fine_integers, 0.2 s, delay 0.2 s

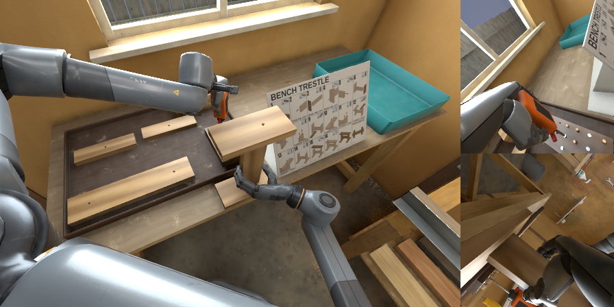R 469 59 952, 74 67 1, -67 74 -1, 63, tips 17 8 124, 27 87 125, 6 88 124, -16 88 121. L 625 205 1039, 4 -2 -100, -100 -6 -4, 35, tips 16 -19 123, 26 -70 125, 6 -71 125, -14 -63 121. Base. Camera 119 21 1499, 57 17 -80, 29 -96 0
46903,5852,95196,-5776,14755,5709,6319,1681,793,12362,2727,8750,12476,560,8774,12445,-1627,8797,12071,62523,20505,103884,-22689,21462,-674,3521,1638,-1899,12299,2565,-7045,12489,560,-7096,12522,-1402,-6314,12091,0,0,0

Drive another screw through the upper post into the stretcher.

46921,5813,94795,-5791,14822,5707,4840,2357,5596,11061,2827,6000,12172,360,7079,12144,-2127,8093,11997,62474,20521,104894,-22713,21508,-646,2078,2195,-6012,10789,2365,-4136,11390,560,-5081,11744,-1447,-6304,12094,-1,2,-1
